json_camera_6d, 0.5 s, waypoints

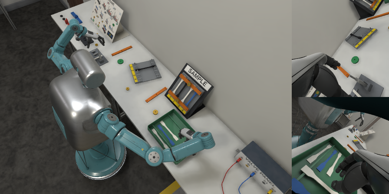R 230 257 1264, -4 52 86, -60 -70 40, 21, tips 15 29 124, 21 65 126, 4 64 125. L -385 -397 1601, 0 56 83, -96 23 -15, 96, tips 15 12 123, 21 -106 124, 4 -106 125. Base. Camera 1281, 0 -56 -83
{"right": {"position": [0.230, 0.257, 1.264], "rotation": [-0.799, 0.499, -0.335, -0.600, -0.695, 0.396], "gripper": 0.021, "thumb": [0.015, 0.029, 0.124], "index": [0.021, 0.065, 0.126], "middle": [0.004, 0.064, 0.125]}, "left": {"position": [-0.385, -0.397, 1.601], "rotation": [0.277, 0.799, -0.534, -0.961, 0.232, -0.152], "gripper": 0.096, "thumb": [0.015, 0.012, 0.123], "index": [0.021, -0.106, 0.124], "middle": [0.004, -0.106, 0.125]}, "base": [0.000, 0.000, 0.000]}

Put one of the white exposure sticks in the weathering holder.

{"right": {"position": [0.228, 0.298, 1.315], "rotation": [-0.800, 0.502, -0.329, -0.600, -0.693, 0.400], "gripper": 0.021, "thumb": [0.015, 0.028, 0.124], "index": [0.021, 0.065, 0.126], "middle": [0.004, 0.064, 0.125]}, "left": {"position": [-0.385, -0.397, 1.601], "rotation": [0.277, 0.798, -0.534, -0.961, 0.232, -0.152], "gripper": 0.096, "thumb": [0.015, 0.012, 0.123], "index": [0.021, -0.106, 0.124], "middle": [0.004, -0.106, 0.125]}, "base": [0.000, -0.001, 0.000]}
